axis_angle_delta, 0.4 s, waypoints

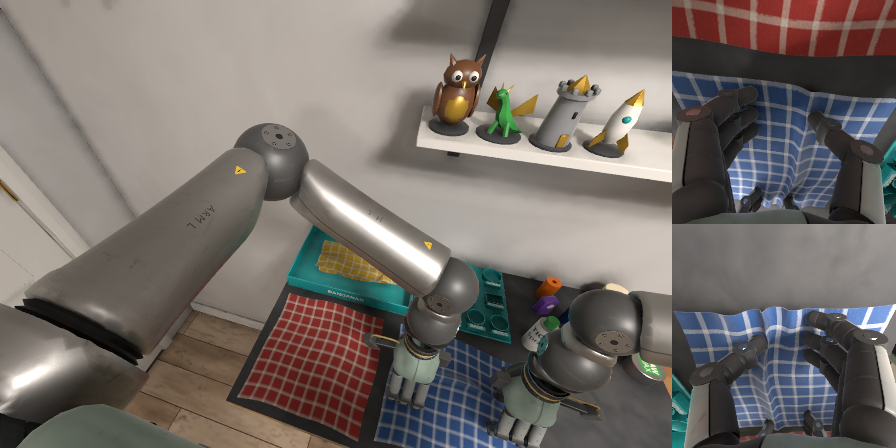R 373 -228 18, -2 0 -100, -100 0 2, 37, tips 0 -28 144, 23 31 147, 0 27 146, -23 28 146. L 379 -45 18, -2 0 -100, 100 0 -2, 53, tips 0 35 145, 23 -35 147, 0 -35 147, -23 -36 147. Base. Camera 132 24 650, 69 22 -69, 31 -95 0

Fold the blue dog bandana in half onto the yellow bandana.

right position: 0.0 0.0 -0.2; rotation: 0.01 1.00 -0.01 0.2; gripper: 3.8; thumb: 0.0 -0.1 0.0; index: 0.0 0.0 0.0; middle: 0.0 0.0 0.0; ring: 0.0 0.0 0.0
left position: 0.0 0.0 -0.3; rotation: 0.07 0.99 -0.10 0.7; gripper: 6.9; thumb: 0.0 1.2 0.0; index: 0.0 -0.3 0.0; middle: 0.0 -0.5 0.0; ring: 0.0 -0.4 0.0
base: 0.0 0.0 0.0
